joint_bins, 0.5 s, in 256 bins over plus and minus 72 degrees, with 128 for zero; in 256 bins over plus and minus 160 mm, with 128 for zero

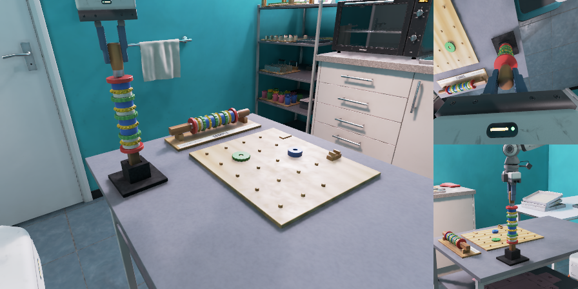R joints -42 11 97 0 72 -35, 413 321 316, 0 0 -100, -97 23 0, 27. Torso joints 443. Base. Camera 227 -328 389, 51 75 -42, 81 -58 -4

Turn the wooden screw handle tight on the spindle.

128 128 128 128 128 220 44 128 128 128 128
